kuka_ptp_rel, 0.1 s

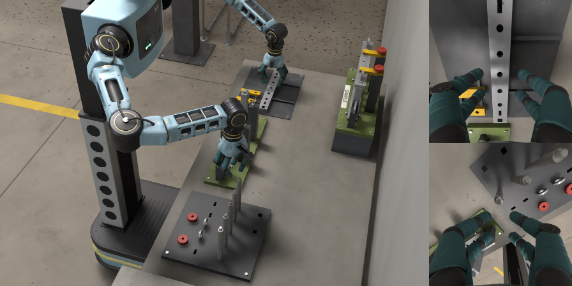R joints 60 55 -68 98 -107 89 -14, 484 -269 169, 0 0 -100, -59 -81 0, 26, tips 19 -21 131, 19 21 131, -19 21 131, -19 -21 131. L joints 55 62 -80 83 -104 67 22, 467 385 50, 0 0 -100, 100 -1 0, 50, tips 18 33 131, 19 -33 131, -19 -33 131, -19 33 131. Torso joints 809. Base. Camera 779 -1359 1319, -23 70 -68, 95 31 0

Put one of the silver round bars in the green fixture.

R: PTP_REL {A1 0.10, A2 -0.08, A3 0.00, A4 -0.51, A5 0.03, A6 0.00, A7 -0.91}
R: GRIP(25.9)
L: GRIP(50.0)
